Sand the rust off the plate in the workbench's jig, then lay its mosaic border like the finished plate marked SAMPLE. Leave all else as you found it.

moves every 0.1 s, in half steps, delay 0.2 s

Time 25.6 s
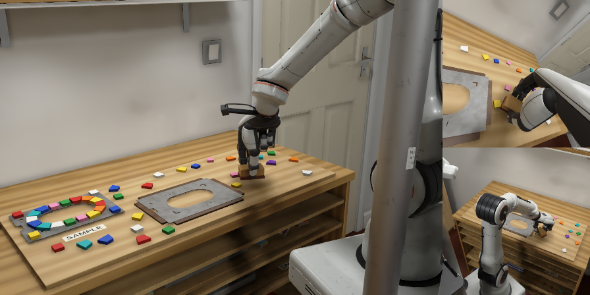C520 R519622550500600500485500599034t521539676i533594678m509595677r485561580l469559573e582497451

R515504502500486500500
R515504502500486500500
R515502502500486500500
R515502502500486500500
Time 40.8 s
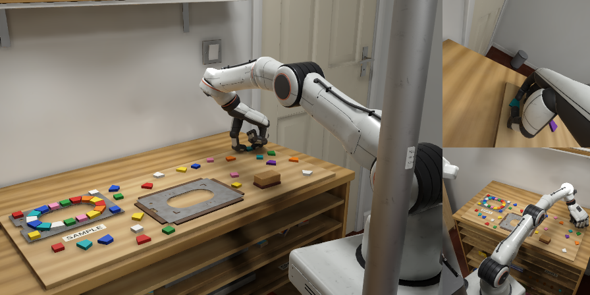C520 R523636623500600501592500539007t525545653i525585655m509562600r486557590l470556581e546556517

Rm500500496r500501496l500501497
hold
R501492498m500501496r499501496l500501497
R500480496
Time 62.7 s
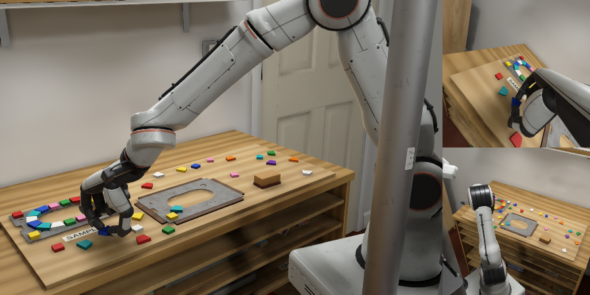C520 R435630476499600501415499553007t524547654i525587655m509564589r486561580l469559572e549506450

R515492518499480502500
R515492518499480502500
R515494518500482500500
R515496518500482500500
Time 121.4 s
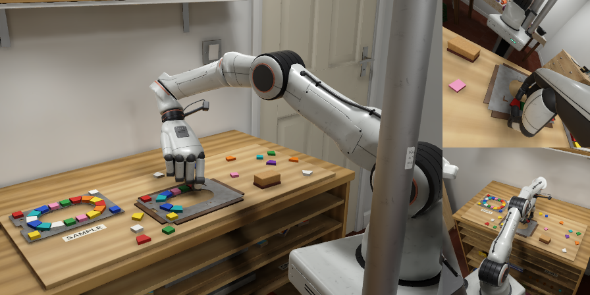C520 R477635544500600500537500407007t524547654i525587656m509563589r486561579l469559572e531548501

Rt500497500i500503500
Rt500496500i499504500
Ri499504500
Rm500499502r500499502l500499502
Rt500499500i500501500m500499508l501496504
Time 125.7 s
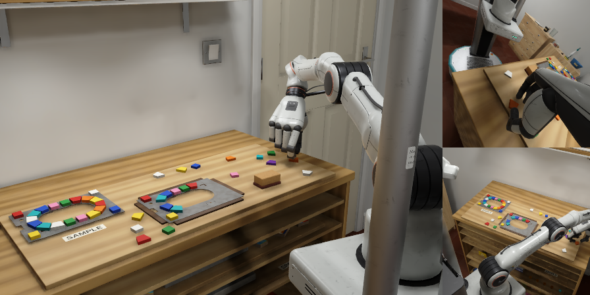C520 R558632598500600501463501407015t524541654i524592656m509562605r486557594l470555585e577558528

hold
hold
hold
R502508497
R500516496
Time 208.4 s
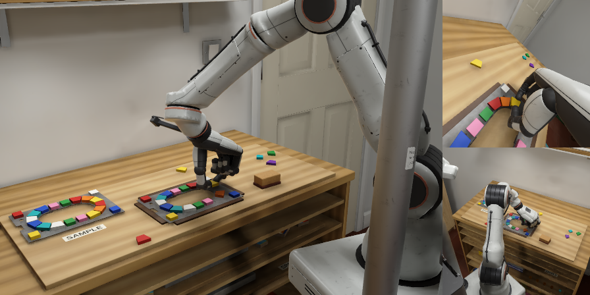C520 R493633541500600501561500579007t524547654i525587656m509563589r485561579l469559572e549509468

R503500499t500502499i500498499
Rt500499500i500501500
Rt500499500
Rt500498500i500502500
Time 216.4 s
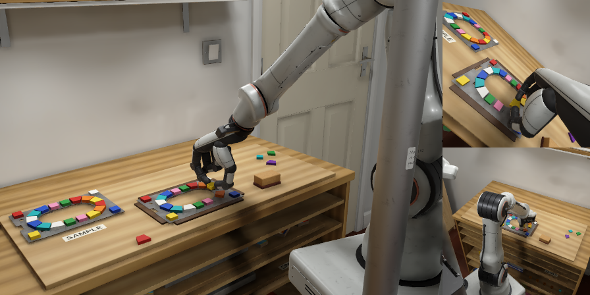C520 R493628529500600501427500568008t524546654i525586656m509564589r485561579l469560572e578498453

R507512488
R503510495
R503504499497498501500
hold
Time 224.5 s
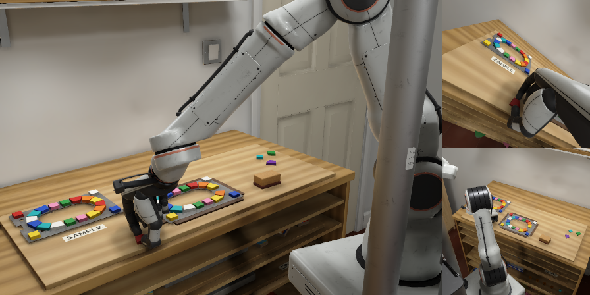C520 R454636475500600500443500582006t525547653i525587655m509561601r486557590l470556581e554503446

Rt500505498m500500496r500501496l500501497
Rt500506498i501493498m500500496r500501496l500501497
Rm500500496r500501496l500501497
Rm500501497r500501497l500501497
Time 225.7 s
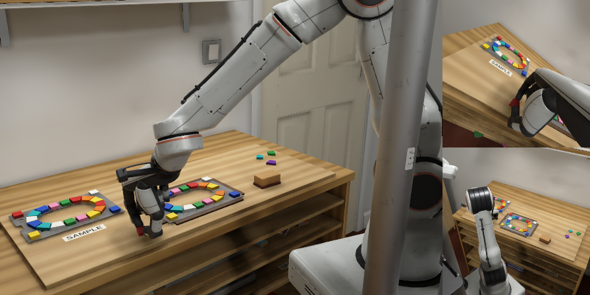C520 R455630477500600500440500580007t524547654i525587656m509564589r486560580l469559572e560501446

R530496540500476500500
R519498527500482500500
R519500527500484500500
R519498527500486500500
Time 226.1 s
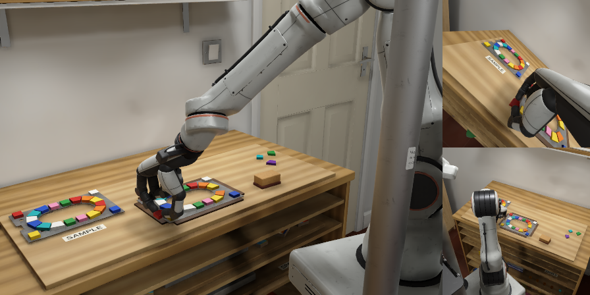C520 R463627488500600500424500565007t524547654i525587656m509564589r486561579l469559572e570499449

R520498525500486500500
R518498524500484500500
R516498521500486500500
R512498519500488500500
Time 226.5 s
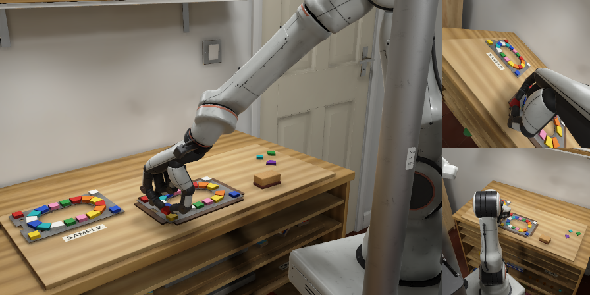C520 R467627495501600500416501554007t524547654i525587656m509564589r486561579l469559572e572498450

R515498518500488500500
R515498518500488500500
R515498518500488500500
R512498519500488500500
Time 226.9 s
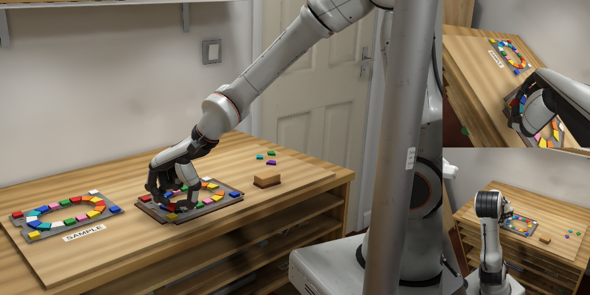C520 R470627499501600500411501545007t524547654i525587656m509564589r486561579l469559572e573498451

R512498519499488502500
R515500518500488500500
R515500518500488500500
R518498524500484500500
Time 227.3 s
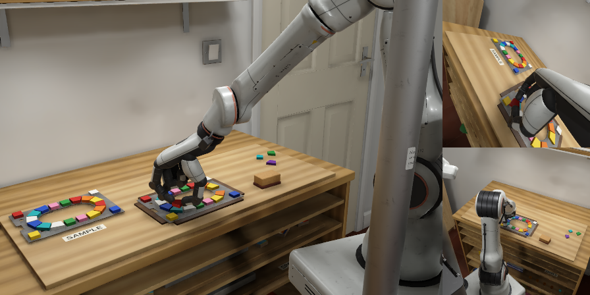C520 R472627503501600500407500537007t524547654i525587656m509564589r486561579l469559572e573498453

R526498536500476500500
R527498541499472502500
R528498544499470502500
R539498555500462500500
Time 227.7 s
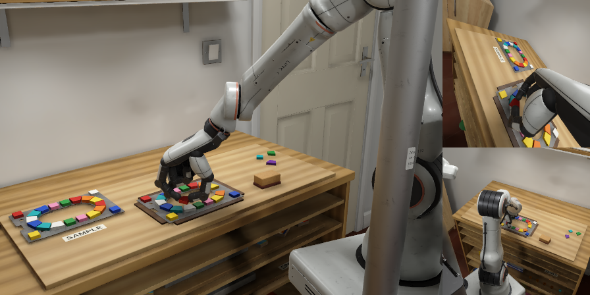C520 R476627509501600500403501524007t524547654i525587656m509564589r486561579l469559572e573499455

R552498574500452500500
R558500587500448500500
R562502589500448500500
R551508571499458497500
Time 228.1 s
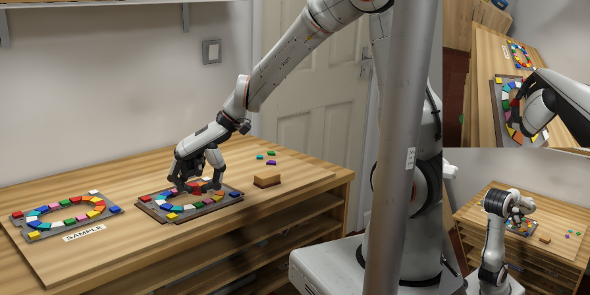C520 R484627521500600501400500496007t524547654i525587656m509564589r486561579l469559572e571501464

R537516552499470497500
R521520528499484497500
R512518512
R504510500501498498500
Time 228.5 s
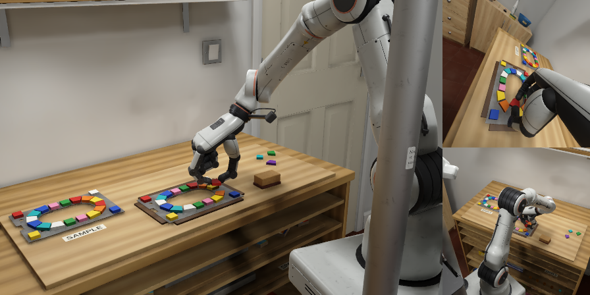C520 R494629537499600501406499465007t524547654i525587656m509564589r486561579l469559572e567507479

hold
hold
hold
hold
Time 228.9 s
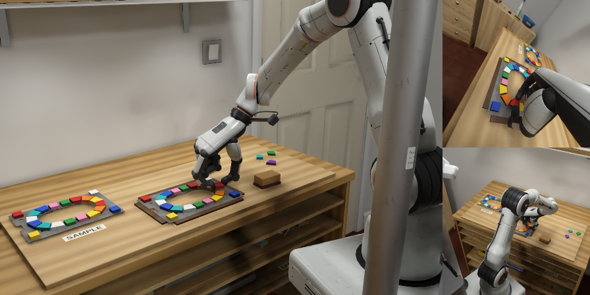C520 R496632538500600500408500462007t524547654i525587656m509564589r486561579l469559572e566508482

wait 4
R502502497500502500500
R502506497
R504510498502502501500
R503512499
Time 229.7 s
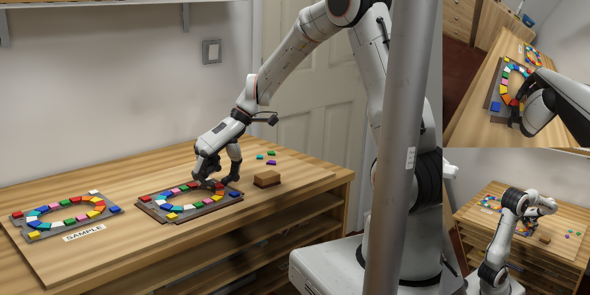C520 R496632538500600500407500463007t524547654i525587656m509564589r486561579l469559572e566508482

R503510499
R503506499t501505499i501495498
Rt500502499i500498499
Rt500499500i500501500
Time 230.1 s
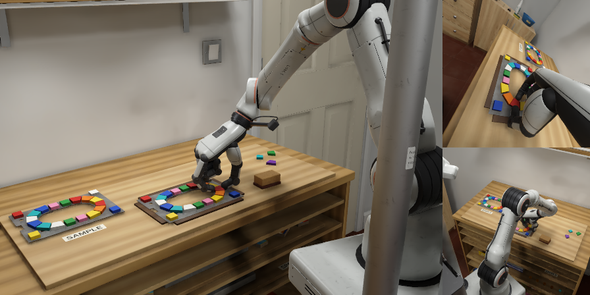C520 R496635538500600501407500463007t524547654i525587656m509564589r486561579l469559572e566509482

Rt500498500
Rt500498500i500502500
R501498498t500498500i500503500
Rt500496500i499504500
Rm500499505r500498503l501498503
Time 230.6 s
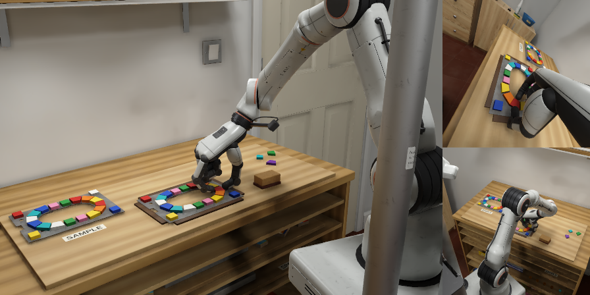C520 R496635538500600501407500463010t524545654i525589656m509564589r486561579l469559572e566509482

Rm500498510r500499505l500498504
Rm500497511r500496506l501497508
Rm500500508r500498508l500499506
Rm500500506r500500505l501499503
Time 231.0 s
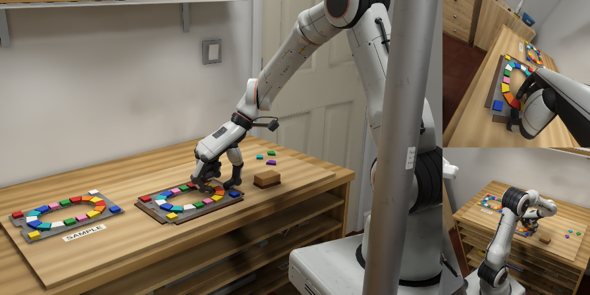C520 R496635538500600501407500463015t524541654i524592656m509562597r486560583l469557575e566509482

Rr500501505l501500502
Rm500500503r500500503l501500502
Rr500500503l500500502
Rr500499502l500500503
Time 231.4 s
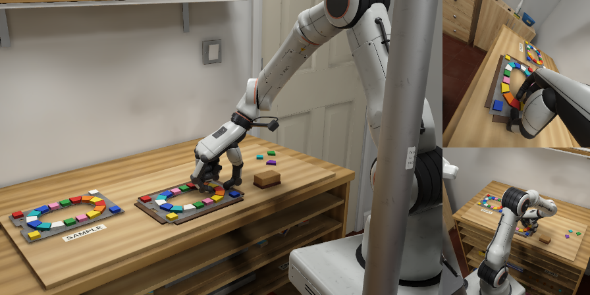C520 R496635538500600501407500463015t524541654i524593656m509561604r486558591l470556581e566509482

R503490499r500499502
R503480499
R503464499
R505452496t500497500i500503500
R510434487t499491501i499508500
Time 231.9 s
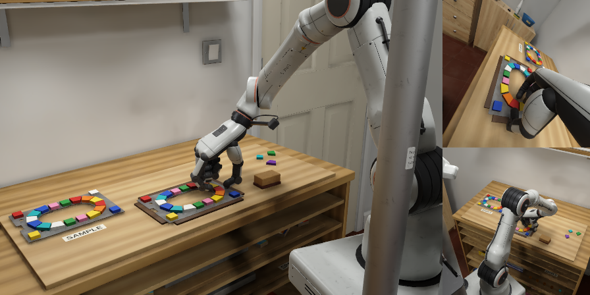C520 R496633538500600501407500463015t524541654i524593656m509562605r486557594l469556584e566508481

R519422479t496487509i497513509
R527422469t496487517i497516520
R533430464t499486518i499515518
R533444464t503485512i501510509
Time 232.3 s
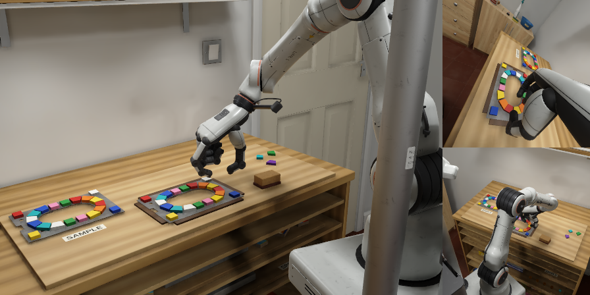C520 R498620536499600502407500463028t523532657i523601659m509562605r486557594l469556584e571504474

R530456469t501485505i500514503
R522472478t501490501
R514480485t499493500
Rt499496500
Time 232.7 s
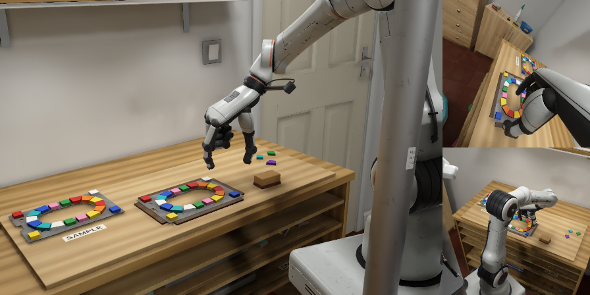C520 R504607529499600502407500464057t523513676i522620678m509562605r486557594l469556584e578499462

hold
hold
hold
hold
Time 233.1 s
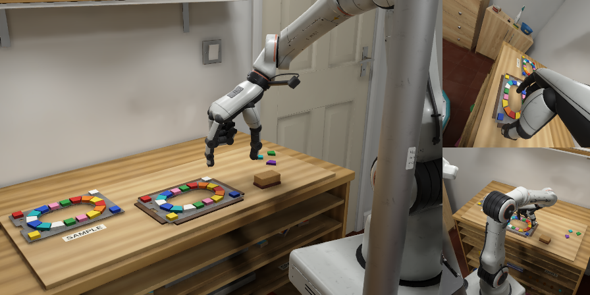C520 R506605527500600502407500463067t521506676i521627679m509562605r486557594l469556584e579499459

R503498499
hold
hold
hold
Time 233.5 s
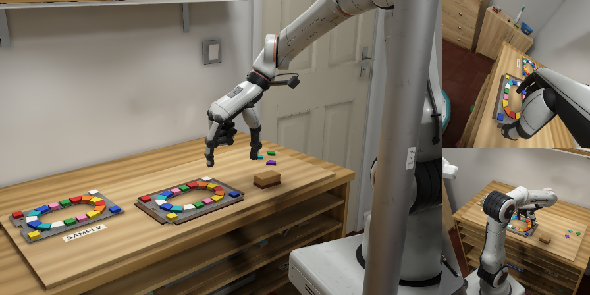C520 R506605527500600501407500463068t521505676i521627679m509562605r486557594l469556584e579499460

hold
hold
hold
hold
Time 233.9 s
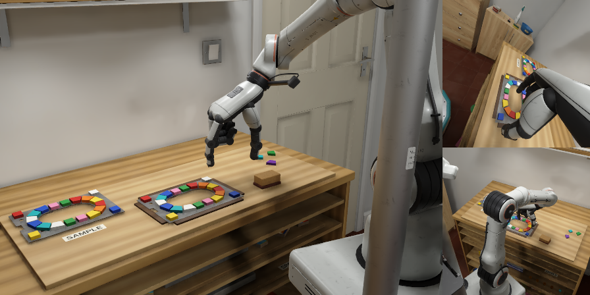C520 R506605527500600501407500463068t521505676i521627679m509562605r486557594l469556584e579499460

done
